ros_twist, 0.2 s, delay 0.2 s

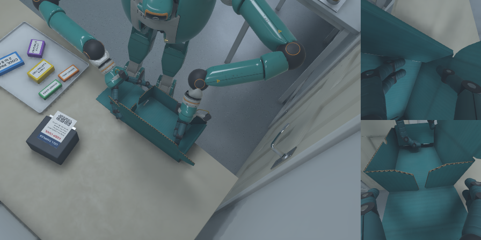R 447 63 882, 29 82 -50, 94 -33 0, 126, tips 0 -87 138, 12 86 139, -12 86 139. L 534 260 906, 59 3 -80, 80 7 60, 58, tips 0 38 145, 12 -37 146, -12 -37 146. Base. Camera 992 248 1963, -45 0 -89, -34 93 17

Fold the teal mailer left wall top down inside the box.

right_twist: {linear: {x: 0.000, y: 0.000, z: 0.000}, angular: {x: 0.00, y: 0.00, z: 0.00}}
right_gripper: {position: 0.126}
right_thumb: {thumb_x: 0.000, thumb_y: 0.000, thumb_z: 0.000}
right_index: {index_x: 0.000, index_y: 0.000, index_z: 0.000}
right_middle: {middle_x: 0.000, middle_y: 0.000, middle_z: 0.000}
left_twist: {linear: {x: 0.003, y: -0.004, z: -0.002}, angular: {x: 0.00, y: 0.00, z: 0.00}}
left_gripper: {position: 0.058}
left_thumb: {thumb_x: 0.000, thumb_y: 0.000, thumb_z: 0.000}
left_index: {index_x: 0.000, index_y: 0.000, index_z: 0.000}
left_middle: {middle_x: 0.000, middle_y: 0.000, middle_z: 0.000}
cmd_vel: {linear: {x: 0.000, y: 0.000}, angular: {z: 0.00}}
